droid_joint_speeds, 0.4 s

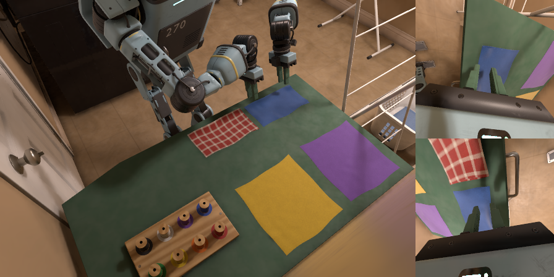R joints 80 -2 -88 99 37 -104 16, 393 80 851, 38 -7 -92, -90 19 -39, 24. L joints 61 59 -63 127 43 -75 -39, 430 245 850, 38 -9 -92, 89 -21 39, 24. Torso joints 455. Base. Camera 807 -610 1645, -40 42 -81, 72 70 0

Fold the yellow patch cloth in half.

[0.02, -0.02, 0.06, 0.04, 0.07, -0.08, 0.00, 0.78, 0.04, 0.03, 0.04, 0.07, 0.10, -0.08, 0.00, 0.78, 0.000, 0.000, 0.000, 0.000]
